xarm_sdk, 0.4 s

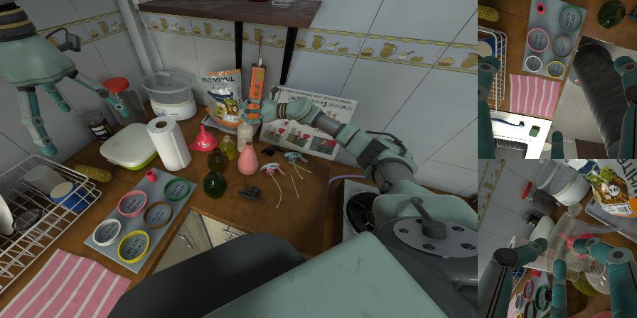R 686 -309 230, 73 61 -30, -18 -26 -95, 31, tips 0 -22 150, 23 18 147, -14 12 147. L 506 147 442, 0 0 -100, 0 -100 0, 142, tips 0 82 147, 71 -41 147, -71 -41 147. Base. Head -23 49. Camera 99 -32 671, 60 -26 -75, -39 -92 0
right.set_servo_cartesian([685.7, -308.9, 230.2, -107.7, -4.6, -48.8])
right.set_gripper_position(183)
right.move_thumb(0.0, -22.2, 150.3)
right.move_index(23.2, 17.7, 147.1)
right.move_middle(-14.1, 12.0, 147.2)
left.set_servo_cartesian([506.2, 146.7, 442.3, -179.9, 0.1, 0.0])
left.set_gripper_position(850)
left.move_thumb(0.0, 82.0, 146.6)
left.move_index(71.1, -41.1, 146.5)
left.move_middle(-71.1, -41.1, 146.5)
base.move(0.0, 0.0, 0.0)
head.move(-23.1, 48.7)

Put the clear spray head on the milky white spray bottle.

right.set_servo_cartesian([686.3, -308.9, 223.5, -107.8, -4.7, -48.3])
right.set_gripper_position(93)
right.move_thumb(0.0, -15.4, 147.5)
right.move_index(21.7, 14.6, 146.0)
right.move_middle(-10.4, 6.1, 145.2)
left.set_servo_cartesian([506.0, 146.7, 442.4, -179.9, 0.1, 0.0])
base.move(0.1, 0.0, 0.0)
